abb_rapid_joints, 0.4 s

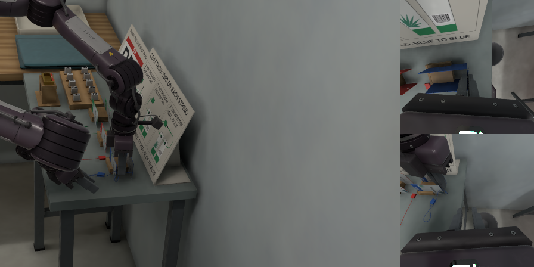R joints 78 29 -115 116 -41 -66 147, 458 -40 66, 70 10 -71, 15 -99 0, 22. L joints 87 9 -115 63 -65 8 137, 558 58 40, 1 -1 -100, -18 -98 0, 3. Torso joints 718. Base. Camera 195 -1424 1050, 31 81 -50, 95 -29 12
T_ROB_R: MoveAbsJ [77.7,29.3,-115.2,116.1,-41.3,-65.6,147.2], vmax, fine, tool0;
T_ROB_R: g_MoveTo 21.8;
T_ROB_L: MoveAbsJ [87.5,8.7,-114.9,63.3,-65.4,8.3,136.5], vmax, fine, tool0;
T_ROB_L: g_MoveTo 3.0;
Set_torso [717.8];
Set_base [0.0,0.0,0.0];

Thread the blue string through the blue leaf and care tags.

T_ROB_L: MoveAbsJ [86.1,10.4,-112.0,63.6,-67.2,5.9,145.8], vmax, fine, tool0;
T_ROB_L: g_MoveTo 4.8;
Set_base [-0.1,0.0,0.0];
